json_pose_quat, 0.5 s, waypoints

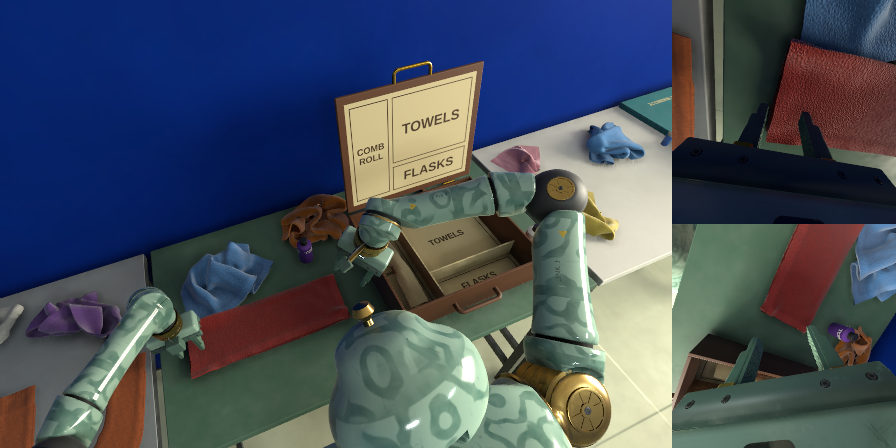R 505 -82 186, 17 26 -95, 73 62 30, 59. L 551 326 40, 0 -6 -100, 1 -100 6, 41. Base. Camera 48 104 924, 62 -21 -75, -37 -93 -5
{"right": {"position": [0.505, -0.082, 0.186], "rotation": [0.027, 0.409, 0.899, 0.155], "gripper": 0.059}, "left": {"position": [0.551, 0.326, 0.040], "rotation": [0.029, 1.000, 0.004, -0.001], "gripper": 0.041}, "base": [0.000, 0.000, 0.000]}

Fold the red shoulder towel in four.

{"left": {"position": [0.553, 0.326, 0.014], "rotation": [0.044, 0.999, 0.004, 0.003]}}
